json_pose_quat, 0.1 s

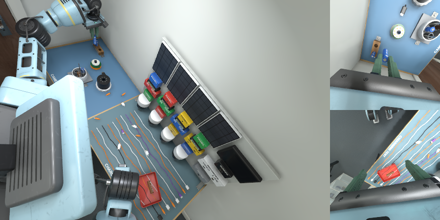R 430 -46 249, 0 0 -100, 0 100 0, 110. L 203 789 186, 0 2 -100, -74 -67 -2, 17. Base. Camera 385 -59 940, 29 45 -84, 95 -2 32
{"right": {"position": [0.430, -0.046, 0.249], "rotation": [0.000, -0.001, -1.000, 0.000], "gripper": 0.110}, "left": {"position": [0.203, 0.789, 0.186], "rotation": [0.010, -0.915, 0.403, 0.004], "gripper": 0.017}, "base": [0.000, 0.000, 0.000]}

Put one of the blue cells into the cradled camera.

{"left": {"position": [0.182, 0.736, 0.189], "rotation": [0.006, -0.838, 0.545, 0.002], "gripper": 0.007}}
